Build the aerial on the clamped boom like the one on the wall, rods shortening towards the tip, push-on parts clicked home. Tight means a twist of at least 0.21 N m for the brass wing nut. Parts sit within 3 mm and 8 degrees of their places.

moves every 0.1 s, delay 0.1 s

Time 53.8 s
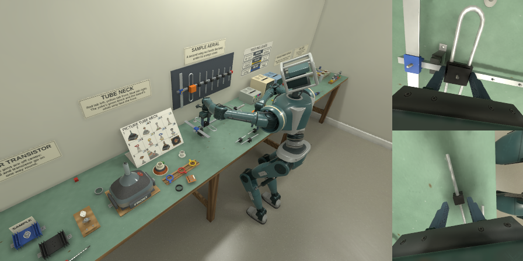C536 R628767618500600500567500425044e674703678 L522757615500600500574500567055e542683546

L500505500
L500506500
L500508500
L500511499
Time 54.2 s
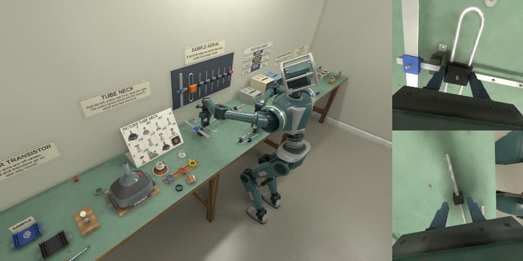C536 R629767618500600500567500425044e674703678 L522757616500600500574500567055e542683546

L500513499
L500501500
hold
hold
hold
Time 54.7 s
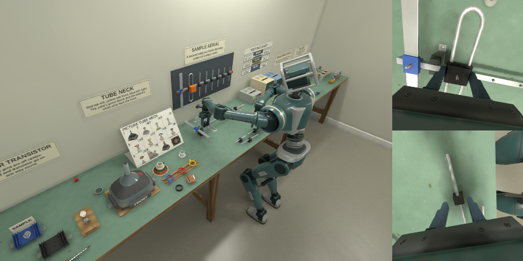C536 R628767618500600500566500425044e674703678 L522757616500600500574500567055e542683546

hold
hold
R502507499500499500500
R504513498500498500500
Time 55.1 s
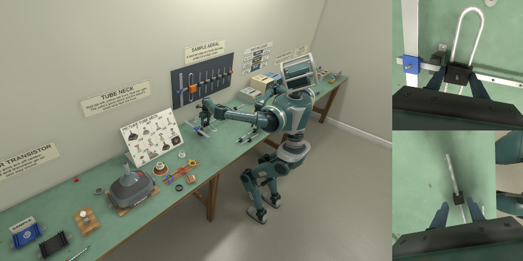C536 R629768618500600500567500426044e674704678 L522757616500600500574500567055e542683546

R503515499
R501514500
R500509500
hold
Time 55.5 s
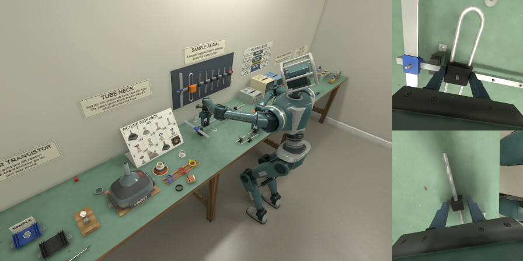C536 R629773617500600500568500426044e675707677 L522757616500600500574500567055e542683546

hold
R500500500500500500472
hold
hold
hold
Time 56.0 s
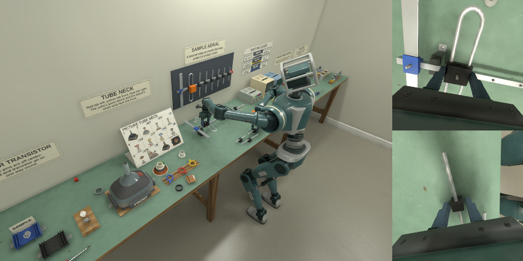C536 R629773617500600500568500427033e675707677 L522757616500600500574500567055e542683546

hold
hold
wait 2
L500501500500499500515
hold
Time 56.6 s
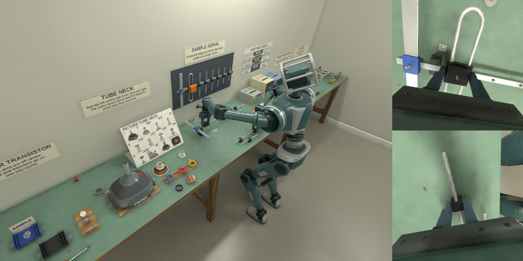C536 R629773617500600500568500426025e675707677 L522757616500600500574500567055e542683546

hold
hold
hold
hold
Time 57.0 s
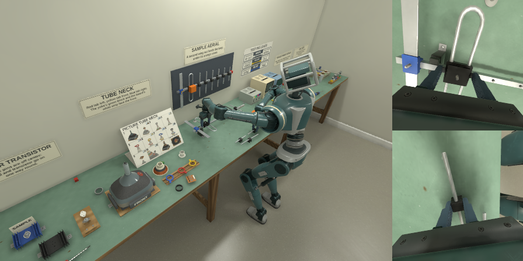C536 R629773617500600500568500426025e675707677 L522758616500600500574500567070e542683546

R500495501 L500495500
R499486502500499500500 L500486500501500499500
R496478509500495500500 L507478501501495499474
R491474521500489500500 L519475501500487500500
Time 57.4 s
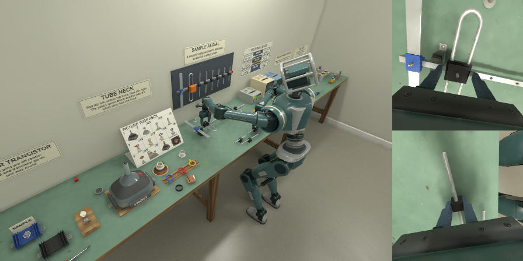C536 R629768619500600500570500428025e675704678 L523753616500600501572499569070e541681545

R487475533500483500500 L533481503500478500500
R484476540499479500500 L543491504500471499500
R483477543500478500500 L549499504500466499500
R483478543500478500500 L550502504499465499500e502493506
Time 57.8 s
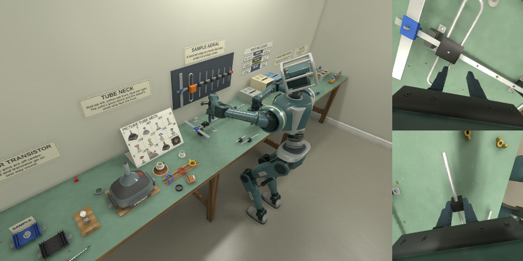C536 R623759632500600499585500447025e680696681 L536748617500600501547499588044e541677543

R482478544500477500500 L552502504500464499500e503492510
R482479545500476500500 L552502505500464499500e504491513
R482481544500476500500 L547502504500466499500
R482483545500476501500 L542502504500470499500
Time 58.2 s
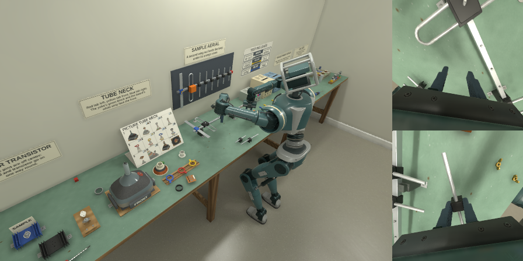C536 R616750650500600499597500477025e684690683 L558749619500600500498500600044e543674547

R482486546501475501500 L534502502500476499500
R482489546501475500500 L524501502500482499500
R482492544501476500500 L515500502500489499500
R483494540500479500500 L506500501
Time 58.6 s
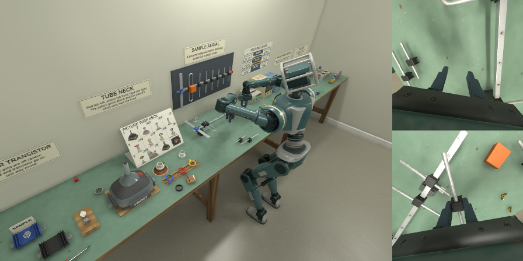C536 R608745670500600500599500512025e683687683 L571749620500600500467500594044e544673552

R487496532500483500500 L502500500500499500500
R491497524501487500500
R495499514501492501500
R497499506 L499500500
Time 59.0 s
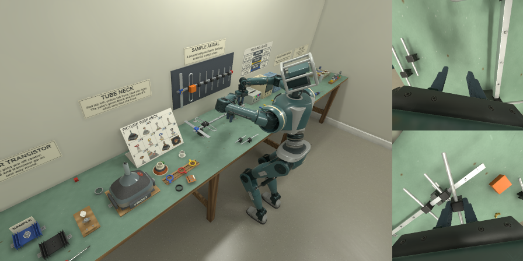C536 R603743682500600500594500533025e679686682 L572749620500600500465500594044e545673553

R499500501500499500500
hold
hold
B500501504
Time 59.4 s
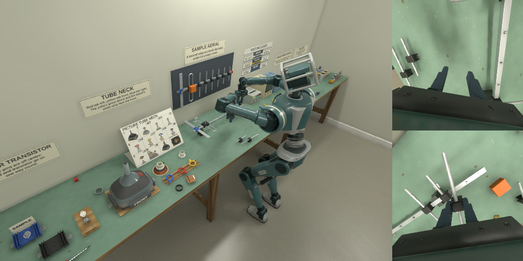C536 R603743683500600500594500535025e678686681 L571749620500600500465500594044e545673553

B499503516
B498507533
B497510550
B497512562
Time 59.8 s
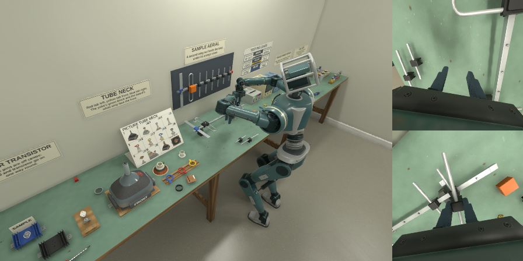C536 R594743677500600500591500541025e672686681 L567749612500600500459500591044e544673546

B496513568
B496514570
B496513567
B497511557
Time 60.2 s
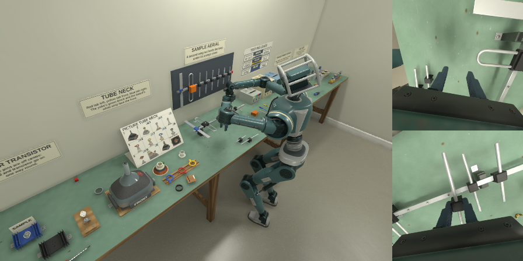C536 R570743655500600500581500558025e646686674 L555749586500600500442500581044e546673518

B497508543
B498505525
hold
hold
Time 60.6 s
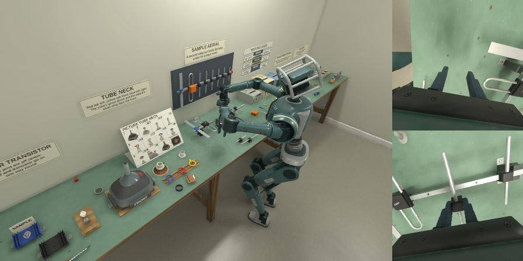C536 R558743640500600500575500567025e629686667 L552749570500600501433500574044e551673499

hold
hold
hold
R495505502
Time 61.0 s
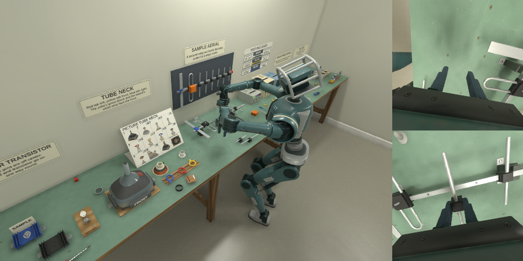C536 R559743641500600500575500566025e630686667 L552749571500600500433500575044e551673499

R490510503
R486515504
R486516504
R490515503
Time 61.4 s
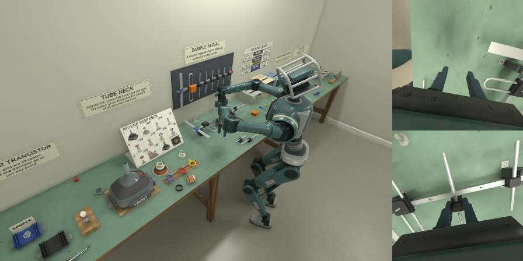C536 R554747642500600500575500566025e627688665 L552749571500600500433500575044e551673499

R495512501
R499507501
R500503500500499500500
hold
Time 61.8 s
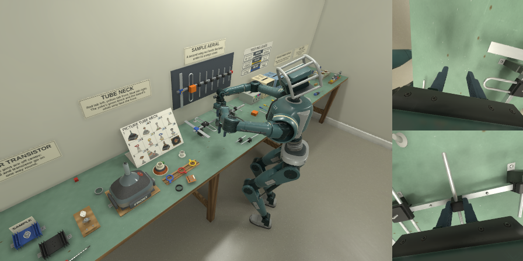C536 R552752643500600500575500567025e625690663 L552749571500600500433500575044e551673499

hold
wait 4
R501501500501499501500
R501503501
R500505501
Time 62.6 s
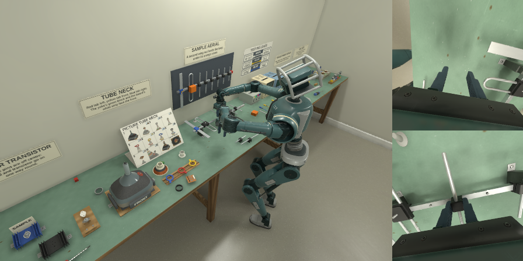C536 R552752642499600501574500568025e625690663 L552749571500600500433500575044e551673499

R500505500
R500505499
R500505500
R500505501
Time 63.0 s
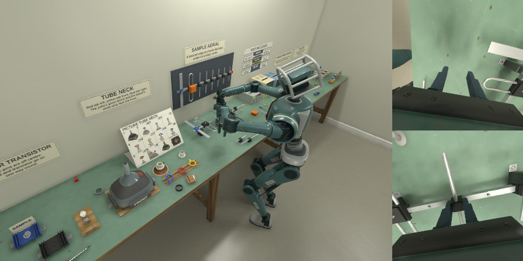C536 R552754643499600501574500568025e625691663 L552749571500600500433500575044e551673499

R500505500
R500506500
R500506500
R500506500
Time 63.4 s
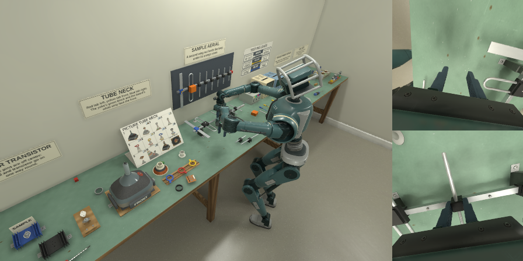C536 R552756643499600501574500568025e625692663 L552749571500600500433500575044e551673499

R500508500
R500510500
R500512500
R500515500
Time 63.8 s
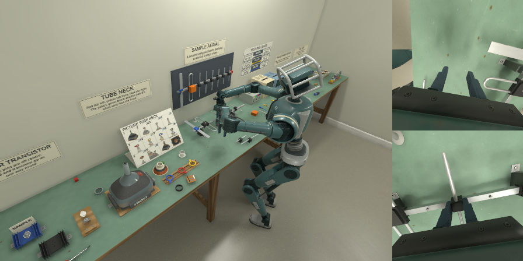C536 R552756643499600501574500568025e625692663 L552749571500600501433500575044e551673499

R500517500
R500519500
R501521501
R499501501
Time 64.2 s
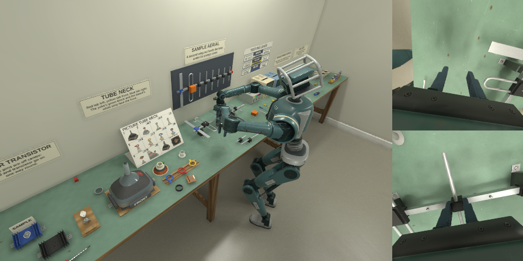C536 R552756643499600501574500568025e625693663 L552749571500600501433499575044e551673499

R499501501
hold
hold
hold
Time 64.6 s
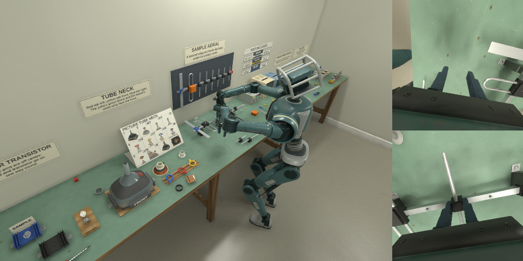C536 R552756643500600500574500568025e625693663 L552749571500600500433500575044e551673499

hold
R500499501
R500497501
hold
hold
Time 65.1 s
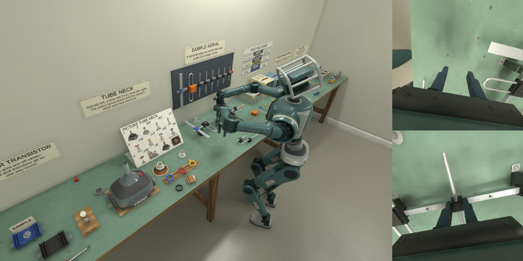C536 R552756643500600500574500568025e625692663 L552749571500600500433500575044e551673499

hold
R500500500
hold
hold
hold
R501500500500500500515
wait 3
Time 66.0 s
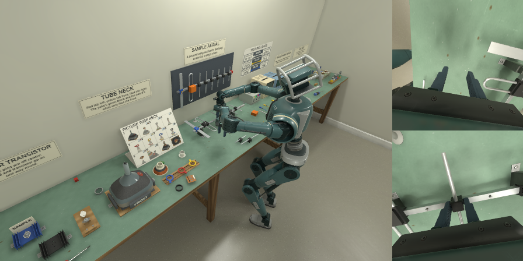C536 R553756643500600500574500568038e625692663 L552749571500600500433500575044e551673499

R500495500
R501484499500499500500
R507477493500495500504
R519480481500486500500
